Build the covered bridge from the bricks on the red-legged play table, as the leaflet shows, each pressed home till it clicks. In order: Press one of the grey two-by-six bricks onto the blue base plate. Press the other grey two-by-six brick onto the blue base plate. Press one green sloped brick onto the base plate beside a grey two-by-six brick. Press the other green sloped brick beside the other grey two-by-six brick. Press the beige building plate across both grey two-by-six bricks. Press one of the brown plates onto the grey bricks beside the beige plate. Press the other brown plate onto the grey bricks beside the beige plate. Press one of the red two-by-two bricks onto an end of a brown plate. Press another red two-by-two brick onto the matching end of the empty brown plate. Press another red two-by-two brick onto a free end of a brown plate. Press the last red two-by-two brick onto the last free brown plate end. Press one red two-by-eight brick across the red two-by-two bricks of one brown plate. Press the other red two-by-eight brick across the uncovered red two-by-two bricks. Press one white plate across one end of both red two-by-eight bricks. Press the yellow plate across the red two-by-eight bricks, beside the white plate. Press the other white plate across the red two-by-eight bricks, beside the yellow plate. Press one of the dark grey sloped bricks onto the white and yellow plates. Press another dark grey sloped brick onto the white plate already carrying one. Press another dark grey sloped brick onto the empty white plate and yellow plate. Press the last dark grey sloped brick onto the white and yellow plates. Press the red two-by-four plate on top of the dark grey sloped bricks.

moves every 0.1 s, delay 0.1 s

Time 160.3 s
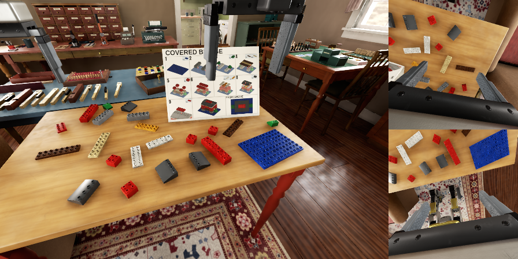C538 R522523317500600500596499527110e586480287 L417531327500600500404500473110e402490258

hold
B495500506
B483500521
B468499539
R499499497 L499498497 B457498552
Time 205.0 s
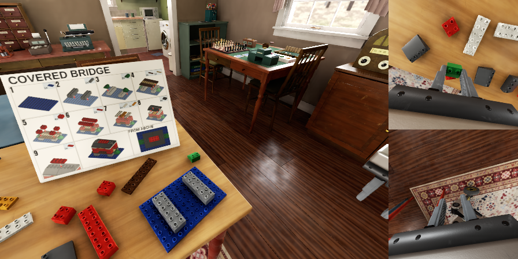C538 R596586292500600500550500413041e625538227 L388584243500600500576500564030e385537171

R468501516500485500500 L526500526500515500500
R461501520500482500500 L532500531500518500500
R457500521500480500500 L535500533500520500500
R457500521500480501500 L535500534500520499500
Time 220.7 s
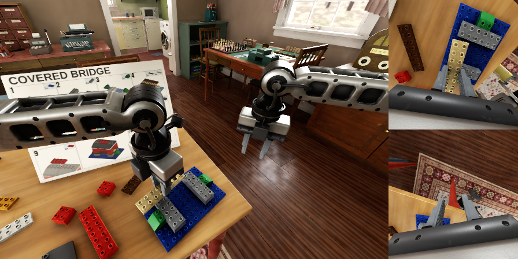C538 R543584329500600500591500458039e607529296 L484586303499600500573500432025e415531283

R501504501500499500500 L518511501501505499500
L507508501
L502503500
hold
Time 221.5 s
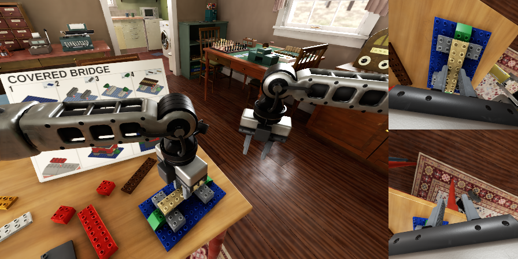C538 R544586329500600500592500460039e608529295 L493590303500600500567500426025e423533286

L500504500
L500503500500500500500
hold
hold
L499501499
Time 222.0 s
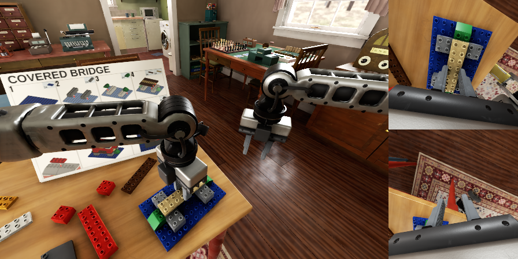C538 R544586329500600500592500460039e608529295 L493591303500600500567500426025e423534286

hold
L500501499
L502501499
L502501501
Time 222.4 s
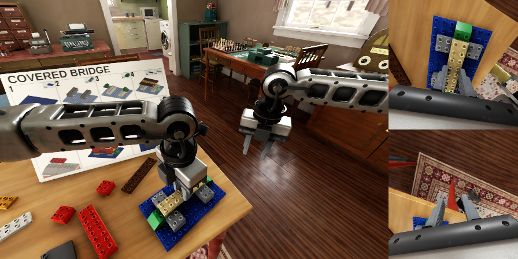C538 R544586329500600500592500460039e608529295 L493591303500600500567500426025e423534286

L501501502
L499500502
L497500501
L498500500
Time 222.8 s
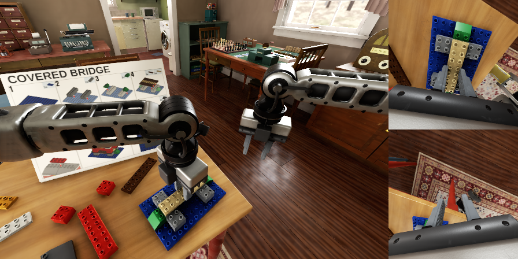C538 R544586329500600500592500460039e607529295 L493591304500600500567500426025e423534286

L500501498
L501506498
L501511499
L501515500
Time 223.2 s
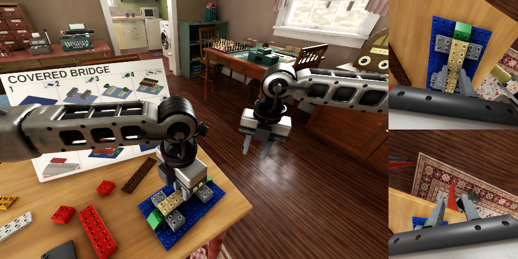C538 R544585330500600500592500460039e608529295 L493591304500600500567500426025e423534286

L501517500
L501515500
L500513500
L500507500
L500501500
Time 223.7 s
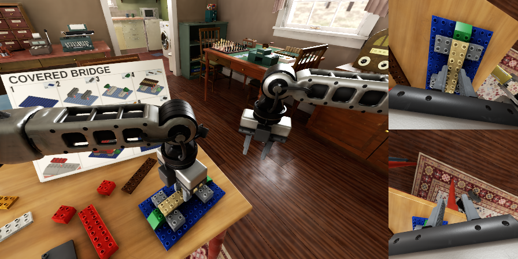C538 R544586330500600500592500460039e608529296 L493593304500600500567500426025e423534286

L501499500
hold
hold
hold
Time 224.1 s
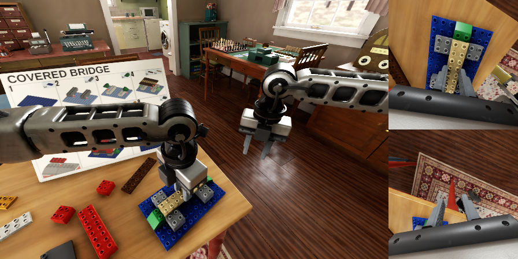C538 R544585329500600500592500460039e608529295 L493592303500600500567500426025e423534286

R498500500 L500499500500500500510
R495501499 L500498500500500500508
R490501499 L499495500
R486501499 L496492499
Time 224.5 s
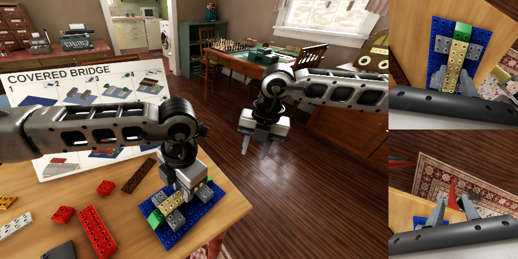C538 R543586329500600500591500460039e607529296 L493592303500600500567500426033e423534286

R482501499 L483488495
R478501498 L468487490500501500500
R475501498 L456490487
R475501498 L450496485500502500500
